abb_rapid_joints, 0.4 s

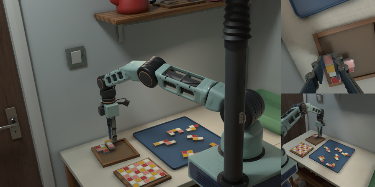R joints -21 75 -18 42 20 65 102, 693 177 52, 0 1 -100, -100 8 0, 23. Torso joints 413. Base. Camera -731 742 882, 82 -42 -38, -48 -87 -8
MoveAbsJ [-21.2,74.7,-18.2,42.3,19.8,64.8,102.3], vmax, fine, tool0;
g_MoveTo 22.8;
Set_torso [413.0];
Set_base [0.0,0.0,0.0];

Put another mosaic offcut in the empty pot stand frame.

MoveAbsJ [-21.3,75.3,-18.1,42.1,19.9,64.4,102.3], vmax, fine, tool0;
g_MoveTo 13.0;
Set_base [-0.2,0.0,0.0];
